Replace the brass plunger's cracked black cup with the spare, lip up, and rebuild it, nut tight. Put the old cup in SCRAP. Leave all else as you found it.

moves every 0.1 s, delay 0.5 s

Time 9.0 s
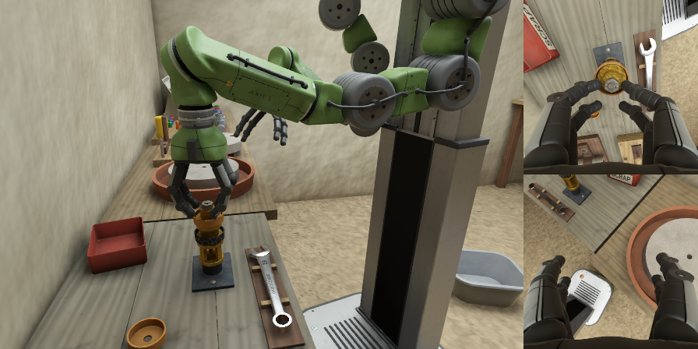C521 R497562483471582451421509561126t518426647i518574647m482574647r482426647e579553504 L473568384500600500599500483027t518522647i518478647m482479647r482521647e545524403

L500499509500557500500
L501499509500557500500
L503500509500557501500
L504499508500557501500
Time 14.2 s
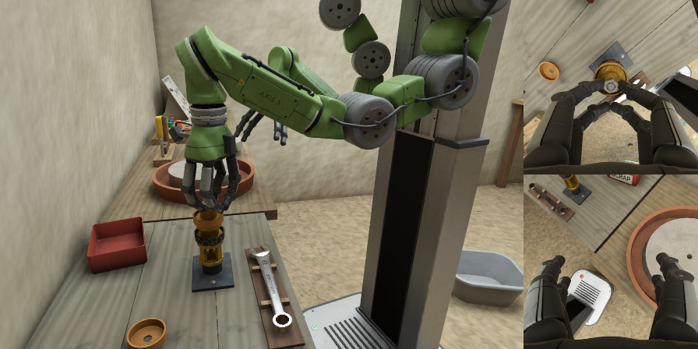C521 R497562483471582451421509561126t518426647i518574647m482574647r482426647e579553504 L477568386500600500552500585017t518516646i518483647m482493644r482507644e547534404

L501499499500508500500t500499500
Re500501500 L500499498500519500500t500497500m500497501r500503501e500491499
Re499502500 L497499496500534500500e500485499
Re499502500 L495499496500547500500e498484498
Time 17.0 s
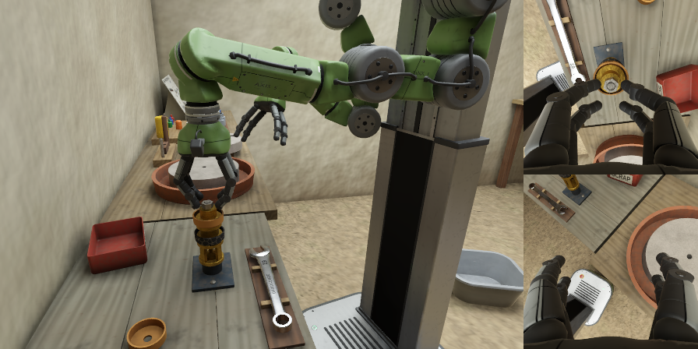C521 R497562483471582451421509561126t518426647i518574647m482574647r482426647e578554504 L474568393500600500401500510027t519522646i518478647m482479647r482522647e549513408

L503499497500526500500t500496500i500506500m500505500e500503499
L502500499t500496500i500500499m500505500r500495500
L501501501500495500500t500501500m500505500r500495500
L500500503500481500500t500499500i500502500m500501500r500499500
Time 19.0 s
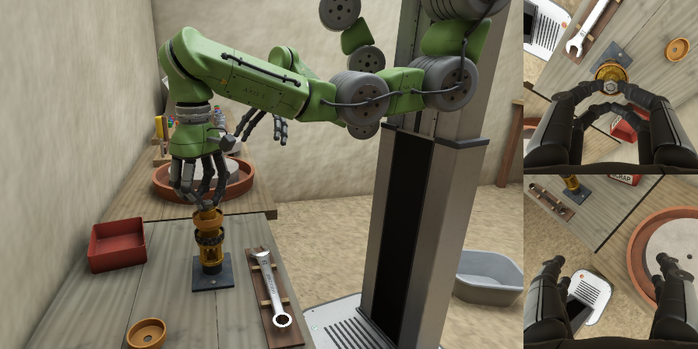C521 R497562483471582451421509561126t518426647i518574647m482574647r482426647e577556504 L470568390500600500444500417015t518515646i518484647m482495643r482506643e543524406

L505500493500443501500e504501498
L506500494499442500500e505500499
L507500495499442500500e506500499
L508500497500442500500e507500500
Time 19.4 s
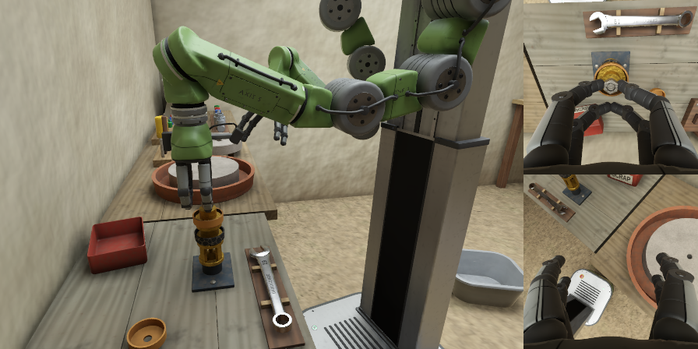C521 R497562483471582451421509561126t518426647i518574647m482574647r482426647e577556504 L470568387501600500513500401015t518515646i518484647m482495643r482506643e541527404

L509500498500442500500e509500501
Re501499500 L509500500500442500500e509500502
Re500501500 L509500502499442500500e509500503
L509500503499443500500t500483493i500523489e507503503
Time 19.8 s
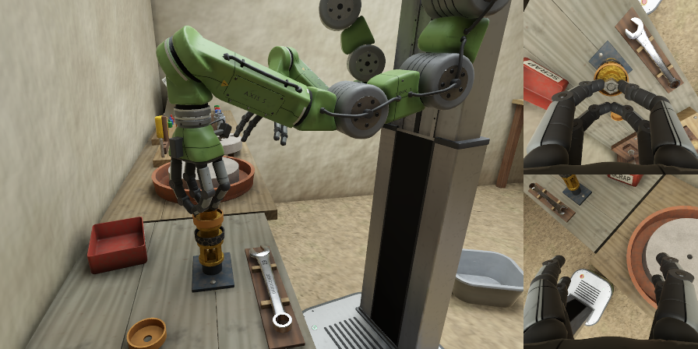C521 R497562483471582451421509561126t518426647i518574647m482574647r482426647e577555504 L472568384500600500587500451015t518515647i518484647m482495643r482506643e542528403

L507500504500449500500t500492497i500512496m500506497r500494497
L506500504500460500500t500501500i500501500m500500501r500500501
L504500503500475499500t500501500i500499500m500499500r500501500
L502500501500489499500t500502500i500498500m500499500r500502500
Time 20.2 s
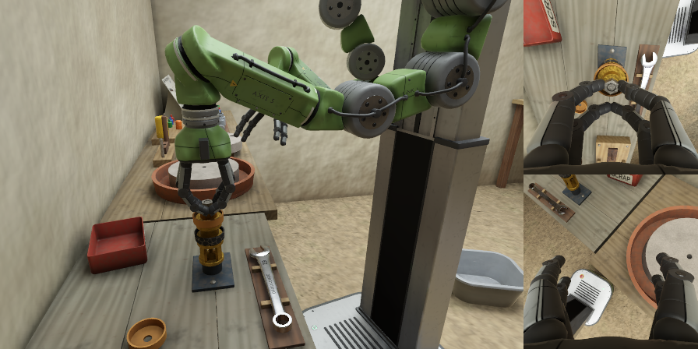C521 R497562483471582451421509561126t518426647i518574647m482574647r482426647e578554504 L475568384500600501595500532015t518515646i518485647m482495643r482506643e545528403

Lt500502500i500498499m500498499r500502499
Lt500504500i500497500m500497500r500503500
Lt500506500i500495500m500490502r500509502
Lt500506500i500497500m500489503r500510503
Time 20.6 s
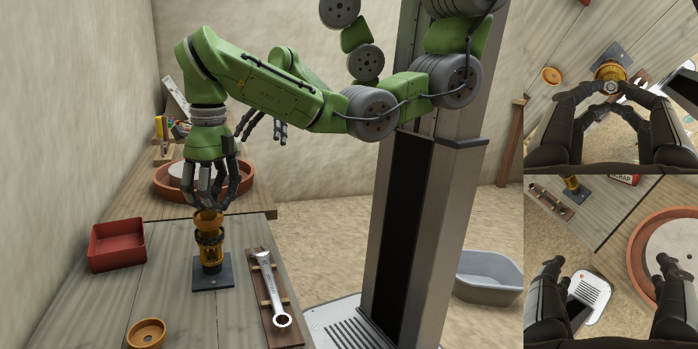C521 R497562483471582451421509561126t518426647i518574647m482574647r482426647e578555504 L477568386499600500559500581015t518515646i518484647m482494643r482507643e548530405

Lt500502500i500498500m500490503r500509503
L501499500500504500500t500499500m500493502r500506502
L500499498500515500500
L498499497500530501500r500502500
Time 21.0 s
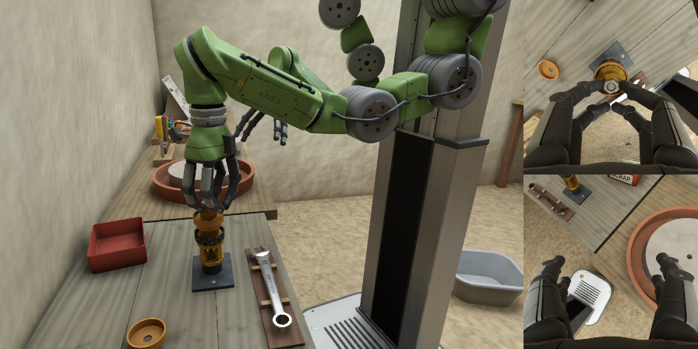C521 R497562483471582451421509561126t518426647i518574647m482574647r482426647e578555504 L478568386500600500551500586022t518519647i518481647m482492643r482510643e548531405

L496499496500544501500
L494499496500553500500m500499500r500501500
L493500497500557500500
L492499498500558500500
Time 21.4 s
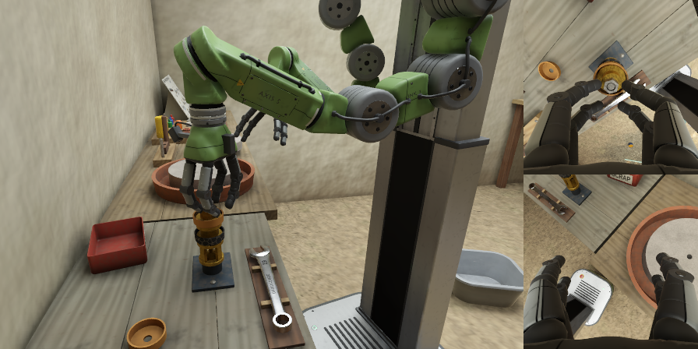C521 R497562483471582451421509561126t518426647i518574647m482574647r482426647e578555504 L477568386500600500555500584027t518522647i518479647m482480647r482520647e548531405

L492499500500557500500
L492499503500557500500e495486500
Re502498500 L493499505500558501500e497486502
L495499506500558501500
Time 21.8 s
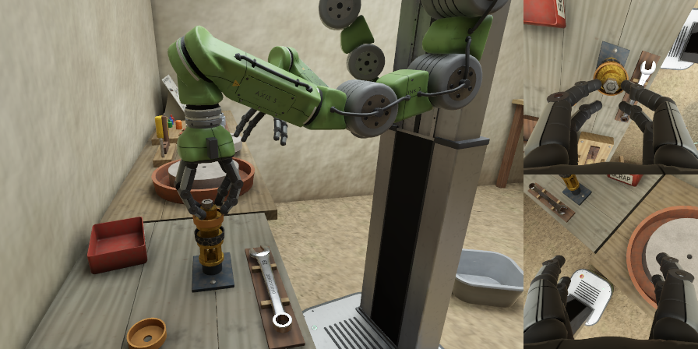C521 R497562483471582451421509561126t518426647i518574647m482574647r482426647e578555504 L475568384500600500594500533027t518522647i518479647m482479647r482521646e547528404

L496500507500557500500
L497499507500557500500
L498499508500558500500
L500499509500558501500
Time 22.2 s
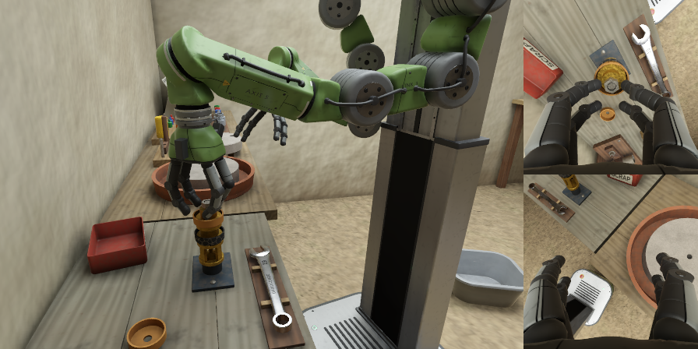C521 R497562483471582451421509561126t518426647i518574647m482574647r482426647e578554504 L471568384500600500588500452027t518522647i518479647m482479647r482521647e544523404

L502499510500558500500
Re499501500 L505500508500557500500e505489504
L506499507500558500500
L507499507500558500500
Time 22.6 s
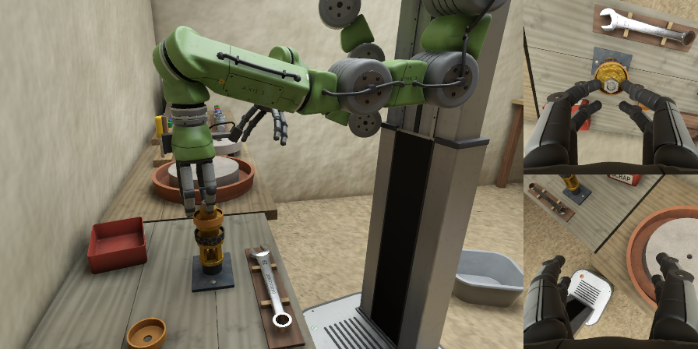C521 R497562483471582451421509561126t518426647i518574647m482574647r482426647e578554504 L469568387500600500524500403027t518522647i518479647m482479647r482521647e543518405

L508499506500558500500
L509500504500557500500e508500502
L509499502500557500500e508504501
L509499500500557500500e507505500
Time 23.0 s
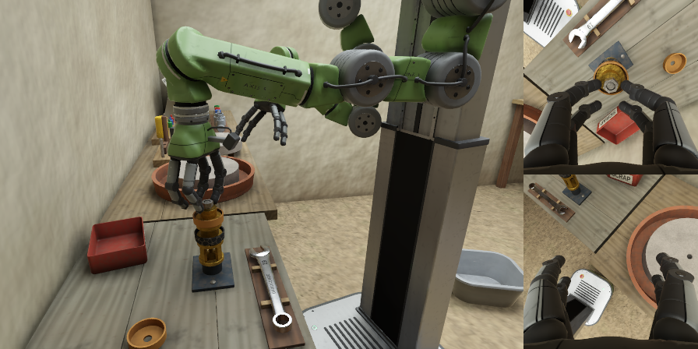C521 R497562483471582451421509561126t518426647i518574647m482574647r482426647e578554504 L470568390500600500445500417027t518522647i518479647m482479647r482521647e545514406

L510500498500558500500e507504500
L509500496500558500500e507504499
L508499495500558500500e505504498
L507499494500553500500t500496500i500505500m500505500r500496500e504502498
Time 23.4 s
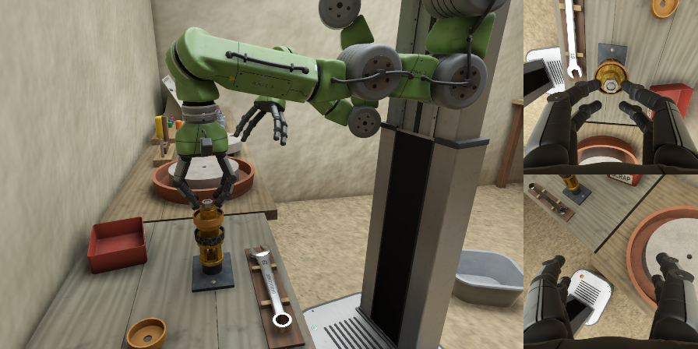C521 R497562483471582451421509561126t518426647i518574647m482574647r482426647e578554504 L473568393500600500401500485027t518522647i518479647m482479647r482521647e548512408

L505499494500544500500t500495500r500495500e502501498
L503500496500531500500i500505500m500505500r500495500e500501498
L502500498500515500500t500495500i500505500m500506500r500495500e499501499
L501499500500500500500t500495500i500505500m500505500r500495500
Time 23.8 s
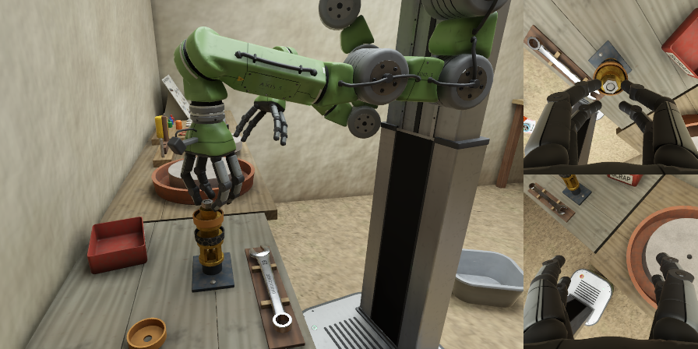C521 R497562483471582451421509561126t518426647i518574647m482574647r482426647e578555504 L476568391500600500422500563027t518522647i518479647m482479647r482521647e551514408

L500499503500485500500t500498499i500503499m500503499r500497499
L499500505500470500500t500492496i500511495m500510495r500490495
L497500506500456500500t501487493i500520490m500517491r500483491
L495499506500447500500t501485493i500524488m500519490r500481490
